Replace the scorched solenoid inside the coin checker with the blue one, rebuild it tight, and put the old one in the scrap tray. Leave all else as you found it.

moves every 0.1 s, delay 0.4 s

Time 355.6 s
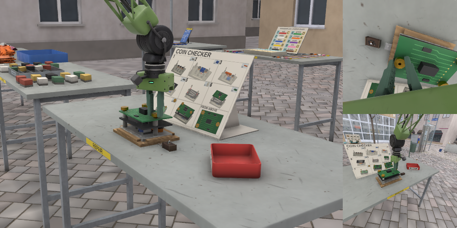C513 R487578561500600500420500560023e415436517

R500500500500541500500
R500500500500542500500
R500500500500542500500
R500500500500541500500
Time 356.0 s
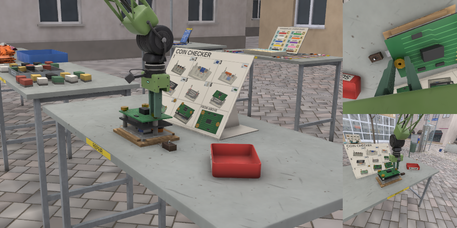C513 R487578561500600500469500595023e415436517

R500500500500541500500
R500500500500541500500
R500500500500541500500
R500500500500541500500
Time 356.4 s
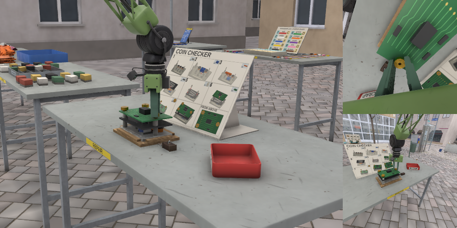C513 R487578561500600500529500596023e415436517

R500500500500541500500
R500500500500542500500
R500500500500542500500
R500500500500541500500
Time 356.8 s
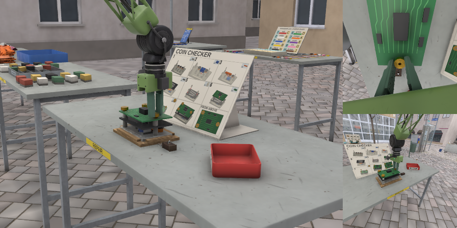C513 R487578561500600500578500562023e415436517

R500500500500541500500
R500500500500541500500
R500500500500541500500
R500500500500541500500
